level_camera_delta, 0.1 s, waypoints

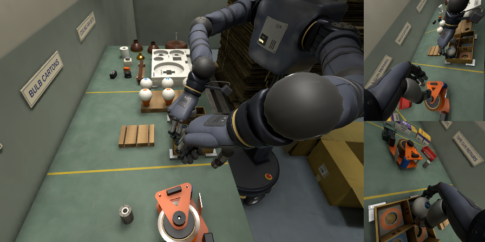R 22 481 474, -1 100 1, -63 0 -78, 53, tips 15 8 124, 24 76 125, 6 76 126, -10 42 56, -22 42 51. L 62 322 246, 0 100 0, 77 0 -63, 27, tips 15 -26 124, 21 -68 125, 4 -68 125, -13 -68 122, -27 -71 109. Camera 574, 2 67 74, 100 -4 0

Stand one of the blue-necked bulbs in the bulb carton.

R500462504499501499525t500489500i500517500m500517500r500497503l501497503 L500500500500500500499t500500500i500500500m500500500r500500500l500500500
